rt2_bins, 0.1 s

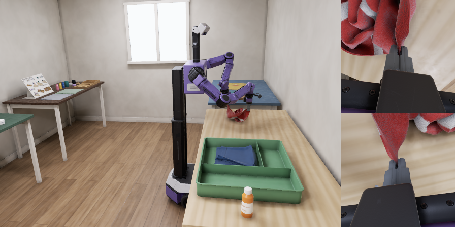R 502 -24 121, 1 16 -99, -1 99 16, 3. L 323 103 121, 18 3 -98, -96 -20 -18, 5. Base. Camera 307 -2420 831, -19 93 -30, 98 19 -4

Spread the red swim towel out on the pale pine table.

0 127 125 135 130 128 116 255 130 130 136 128 128 127 255 128 128 128
